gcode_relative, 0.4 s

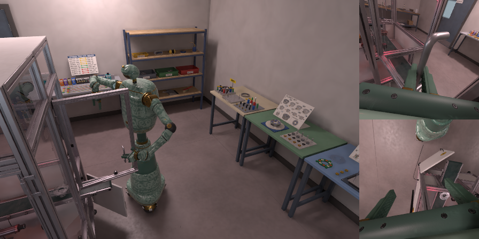R 288 -273 1293, 9 0 -100, 1 100 1, 110. L 401 312 1085, 42 -87 -27, -90 -44 0, 12. Base. Camera 1072 1592 2198, -63 -61 -49, -70 72 0

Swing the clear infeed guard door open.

T1 G91 G1 X-0.1 Y0.3 Z0.1
T2 G91 G1 X17.0 Y39.9 Z0.2 A-0.1 B0.0 C-1.4 S0.0
